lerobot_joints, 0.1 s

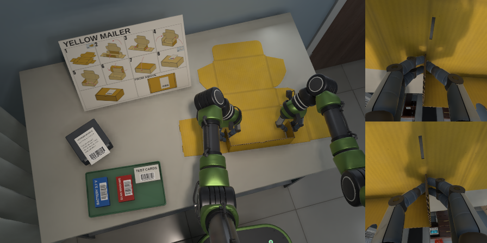R joints -1 23 61 40 -97 97, 537 -144 828, -27 -1 -96, 0 -100 1, 0, tips 0 -5 144, 12 9 147, -12 9 146. L joints -7 24 59 41 -92 101, 539 83 827, -27 0 -96, 0 -100 0, 0, tips 0 5 145, 12 -10 147, -12 -8 147. Torso joints 705. Base. Camera 158 316 2144, 33 -6 -94, -14 -99 1
{"right_j1.pos": -0.8, "right_j2.pos": 22.8, "right_j3.pos": 61.2, "right_j4.pos": 40.2, "right_j5.pos": -96.9, "right_j6.pos": 96.6, "right_grip.pos": 0, "right_thumb_x.pos": 0.0, "right_thumb_y.pos": -5.1, "right_thumb_z.pos": 144.4, "right_index_x.pos": 11.5, "right_index_y.pos": 8.7, "right_index_z.pos": 146.5, "right_middle_x.pos": -11.5, "right_middle_y.pos": 8.6, "right_middle_z.pos": 146.1, "left_j1.pos": -7.4, "left_j2.pos": 23.9, "left_j3.pos": 59.4, "left_j4.pos": 41.5, "left_j5.pos": -91.7, "left_j6.pos": 101.2, "left_grip.pos": 0, "left_thumb_x.pos": 0.0, "left_thumb_y.pos": 4.9, "left_thumb_z.pos": 144.8, "left_index_x.pos": 11.5, "left_index_y.pos": -9.5, "left_index_z.pos": 146.6, "left_middle_x.pos": -11.5, "left_middle_y.pos": -8.2, "left_middle_z.pos": 146.6, "t1.pos": 705.2, "forward.pos": 0.0, "left.pos": 0.0, "turn_left.pos": 0.0}

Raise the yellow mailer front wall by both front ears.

{"right_j1.pos": -0.6, "right_j2.pos": 21.9, "right_j3.pos": 62.4, "right_j4.pos": 40.4, "right_j5.pos": -96.5, "right_j6.pos": 96.0, "right_grip.pos": 0, "right_thumb_x.pos": 0.0, "right_thumb_y.pos": 5.9, "right_thumb_z.pos": 139.4, "right_index_x.pos": 11.5, "right_index_y.pos": -1.3, "right_index_z.pos": 142.5, "right_middle_x.pos": -11.5, "right_middle_y.pos": -2.4, "right_middle_z.pos": 142.1, "left_j1.pos": -7.5, "left_j2.pos": 23.1, "left_j3.pos": 61.0, "left_j4.pos": 41.5, "left_j5.pos": -91.5, "left_j6.pos": 101.2, "left_grip.pos": 0, "left_thumb_x.pos": 0.0, "left_thumb_y.pos": -6.1, "left_thumb_z.pos": 139.8, "left_index_x.pos": 11.5, "left_index_y.pos": 1.5, "left_index_z.pos": 142.6, "left_middle_x.pos": -11.5, "left_middle_y.pos": 2.8, "left_middle_z.pos": 142.6, "t1.pos": 704.4, "forward.pos": 0.1, "left.pos": 0.1, "turn_left.pos": 0.0}
